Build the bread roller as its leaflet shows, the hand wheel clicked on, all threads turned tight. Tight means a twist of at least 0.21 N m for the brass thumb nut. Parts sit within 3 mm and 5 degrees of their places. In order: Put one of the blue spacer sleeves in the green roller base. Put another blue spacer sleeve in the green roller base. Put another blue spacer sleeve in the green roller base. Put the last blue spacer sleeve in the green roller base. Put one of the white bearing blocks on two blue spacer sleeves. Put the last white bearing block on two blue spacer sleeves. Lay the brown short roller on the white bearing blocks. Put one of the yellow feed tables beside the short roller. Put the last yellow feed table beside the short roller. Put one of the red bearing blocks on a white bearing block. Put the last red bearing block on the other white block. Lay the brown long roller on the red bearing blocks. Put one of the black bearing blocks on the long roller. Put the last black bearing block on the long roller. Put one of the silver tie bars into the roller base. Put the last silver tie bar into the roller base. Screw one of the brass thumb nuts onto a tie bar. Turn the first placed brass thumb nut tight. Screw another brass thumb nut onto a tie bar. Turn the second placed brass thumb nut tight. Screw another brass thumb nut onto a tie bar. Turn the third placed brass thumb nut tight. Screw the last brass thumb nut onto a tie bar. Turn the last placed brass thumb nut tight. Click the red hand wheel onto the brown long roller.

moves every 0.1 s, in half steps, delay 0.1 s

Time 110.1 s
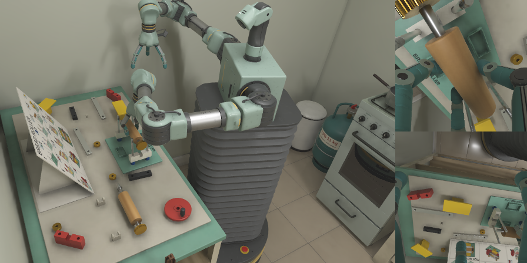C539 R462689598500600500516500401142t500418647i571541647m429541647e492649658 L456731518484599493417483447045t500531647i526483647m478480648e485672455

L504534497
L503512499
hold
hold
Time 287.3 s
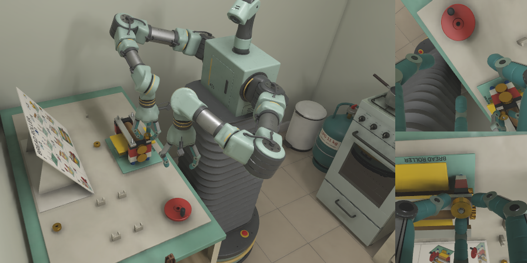C539 R471720505500600500493500400028t500479647i520511646m481511647e442637565 L503700453500600500413500451078t500547646i540476647m459477647e559653412

R501498503500552500500t500506500i496498500m505498500
R501498503500584500500t500501499i496498500m502499500
R501498503500608500500t500502499i499500500
R501498503500624500500t500506497i494498497m506495496
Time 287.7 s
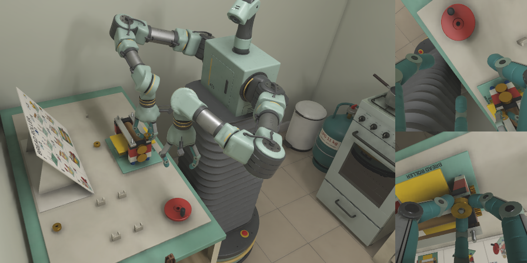C539 R471720505500600500450500413024t500481647i518509647m483511647e442639566 L503700453500600500413500451078t500547646i540476647m459477647e559653412

R500498504500630500500t500510496i490496495m511492494e491528504
R500498504500634500500
R500498504500634500500i490497496
R500498504499632502500t500509496i488497494m510491494
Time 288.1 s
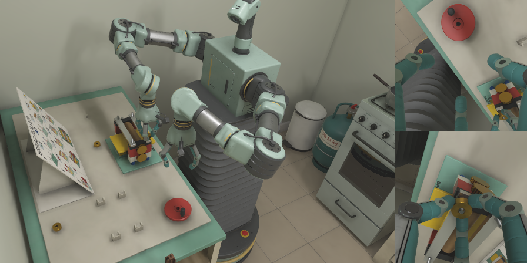C539 R471720505500600500401500486022t500482646i518508646m484511646e440643566 L503700452500600500413500451078t500547646i540476647m459477647e559653412

R500498504499632502500t500510496i486496494m511490494
R500498504500632500500t500511495i485495493m513490493
R502498505500632500500
R502498505502632501500i486496494
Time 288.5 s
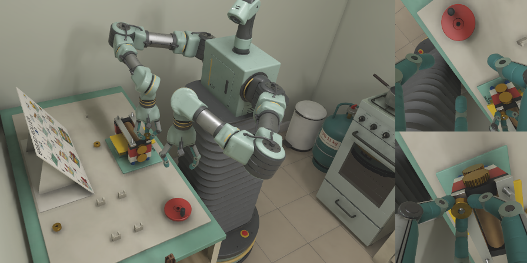C539 R471721505500600500422500563021t500482646i517508646m484510646e439647567 L503700452500600500413500451078t500547646i540476647m459477647e559653412

R502498505502634501500
R502498505500634500500
R502498505500632500500e495538502
R502498505500632500500
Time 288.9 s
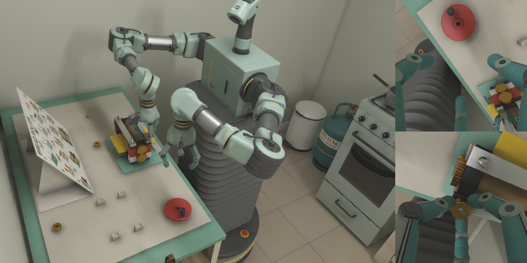C539 R470721505500600500483500599021t500482646i517508646m484510646e438652567 L503700452500600500413500451078t500547646i540476647m459477647e559653412

R502498505500632500500
R503498506500632500500i485497493
R504498505500632500500
R504498505503632499500
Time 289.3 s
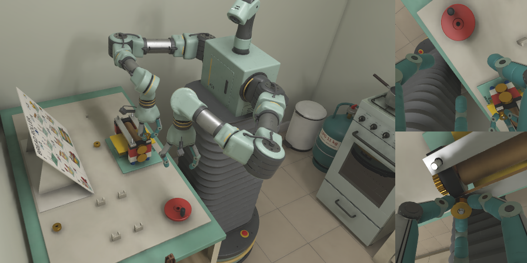C539 R470721505500600500560500580021t500482646i516509646m484510647e438659568 L503700453500600500413500451078t500547646i540476647m459477647e559653412

R504498505503632499500
R504498505500632500500
R504498505500632500500e502544496
R503498504500632500500
